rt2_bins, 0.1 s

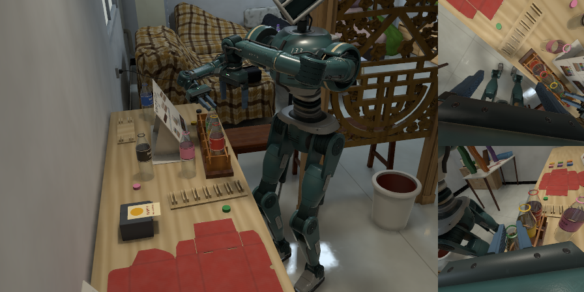R 319 -251 239, -4 91 -41, 100 5 -1, 23. L 413 25 380, 0 0 -100, 0 -100 0, 110. Base. Camera 1314 1127 971, -52 -70 -48, -79 62 -4

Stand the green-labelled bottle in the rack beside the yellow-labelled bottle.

0 128 128 128 128 128 128 215 128 128 128 128 128 128 0 128 128 128
